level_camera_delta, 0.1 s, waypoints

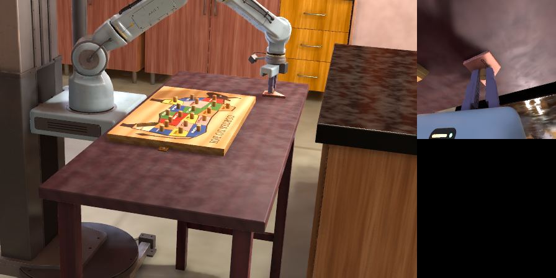R 248 549 2020, -1 100 0, 47 0 88, 11. Base. Camera 575, 2 35 94, 100 -5 0

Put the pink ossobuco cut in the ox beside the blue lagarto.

R500492500501500500498 B500500500
